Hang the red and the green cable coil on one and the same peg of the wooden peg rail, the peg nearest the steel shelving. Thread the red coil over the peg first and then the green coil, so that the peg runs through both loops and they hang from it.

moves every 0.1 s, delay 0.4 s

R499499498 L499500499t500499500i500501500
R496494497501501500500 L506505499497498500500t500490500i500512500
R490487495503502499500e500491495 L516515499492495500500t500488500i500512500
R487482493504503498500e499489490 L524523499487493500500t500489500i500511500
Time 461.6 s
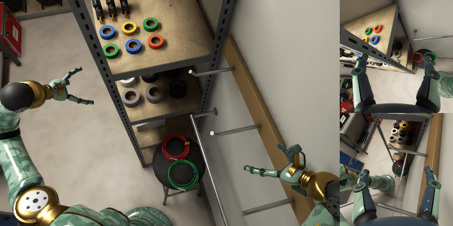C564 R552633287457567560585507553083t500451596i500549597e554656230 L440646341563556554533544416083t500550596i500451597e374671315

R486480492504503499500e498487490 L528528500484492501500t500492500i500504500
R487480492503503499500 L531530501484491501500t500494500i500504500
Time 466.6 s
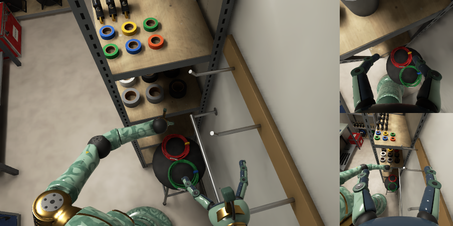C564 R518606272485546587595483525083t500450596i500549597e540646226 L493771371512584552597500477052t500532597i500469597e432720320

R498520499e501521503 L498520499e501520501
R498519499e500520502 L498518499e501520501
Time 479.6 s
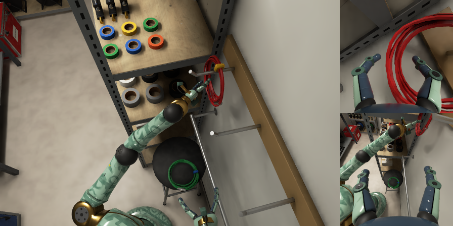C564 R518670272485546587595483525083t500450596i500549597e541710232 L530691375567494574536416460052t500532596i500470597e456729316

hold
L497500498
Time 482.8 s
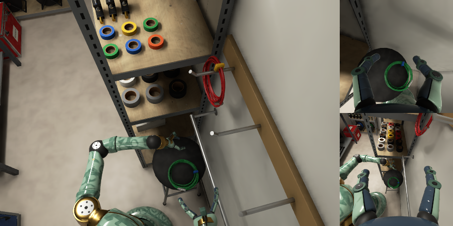C564 R518670272485546587595483525083t500450596i500549597e541710232 L511797351573565520543479412052t500532596i500469597e417769333

L500542489503509512500
L500532491502507509500
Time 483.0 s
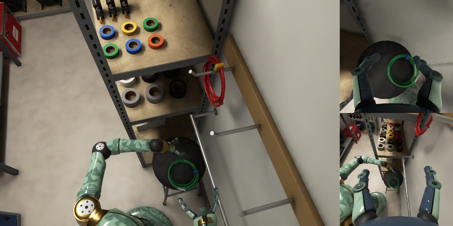C564 R518670272485546587595483525083t500450596i500549597e541710232 L512809348567572517538486409052t500532596i500469597e420773332

L500520494502504505500
L500510496501502503500
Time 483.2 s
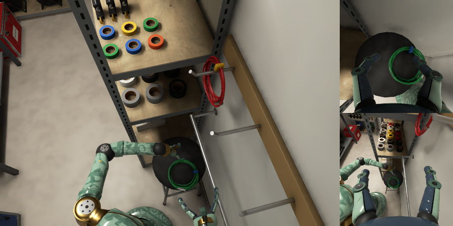C564 R518670272485546587595483525083t500450596i500549597e541710232 L512820346560579514532492406052t500532596i500469597e424776331

L499504498
hold
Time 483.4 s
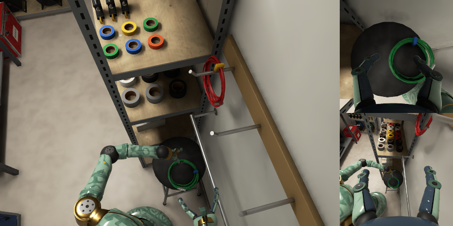C564 R518670272485546587595483525083t500450596i500549597e541710232 L512830343553584512526497403052t500532596i500469597e428779330

hold
hold
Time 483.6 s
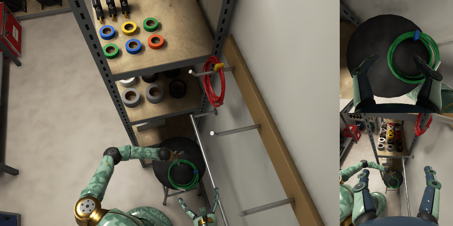C564 R518670272485546587595483525083t500450596i500549597e541710232 L512835342550586511523500403052t500532596i500469597e430780329

hold
hold
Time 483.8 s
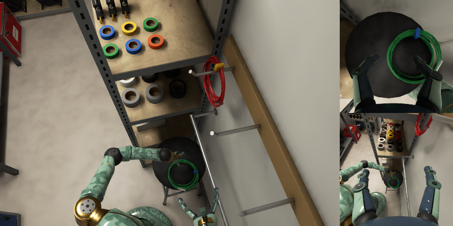C564 R518670271485546587595483525083t500450596i500549597e541710232 L512837342549587511522500402052t500532596i500469597e431781329

L500498501
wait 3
L500510499500499500500
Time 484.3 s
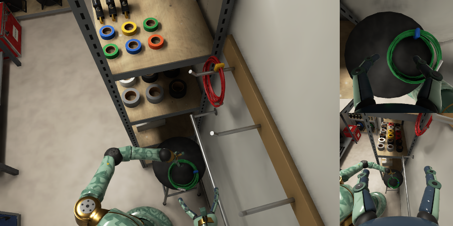C564 R518670272485546587595483525083t500450596i500549597e541710232 L512837342549586511522500402052t500532596i500469597e431781329

L500522498500498500500
L500532498501498500500
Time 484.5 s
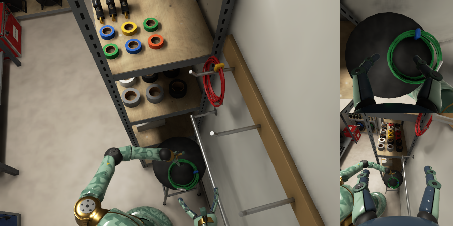C564 R518670272485546587595483525083t500450596i500549597e541710232 L512836342549586511522500402052t500532596i500469597e431781329

L500537499501498500500
L499535499500498500500
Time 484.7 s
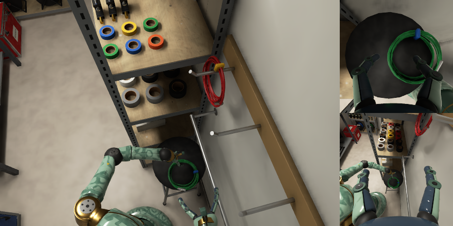C564 R518670272485546587595483525083t500450596i500549597e541710232 L513837342549586511522500403052t500532596i500469597e431781329

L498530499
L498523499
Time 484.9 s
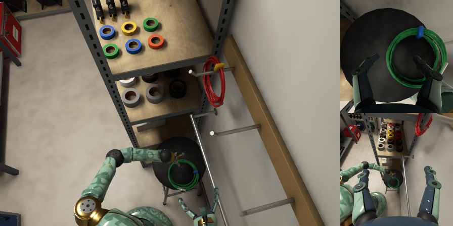C564 R518670272485546587595483525083t500450596i500549597e541710232 L513843342549586512524500403052t500532596i500469597e433783327

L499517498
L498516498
